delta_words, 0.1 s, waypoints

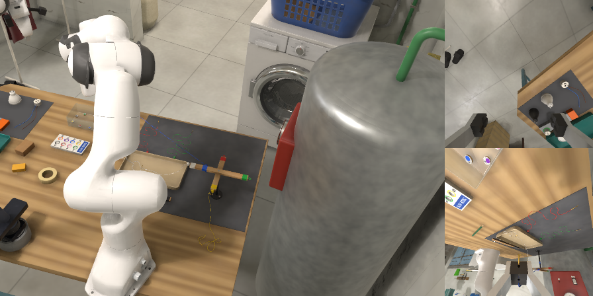R -329 1055 1253, 29 85 -44, 81 2 58, 0. L -735 991 1563, 4 100 5, 55 2 -83, 80. Camera 1218, 5 72 70, 100 -7 0

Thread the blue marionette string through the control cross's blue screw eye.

R right 0 tipaway 0 close 1 L right 0 cw 1
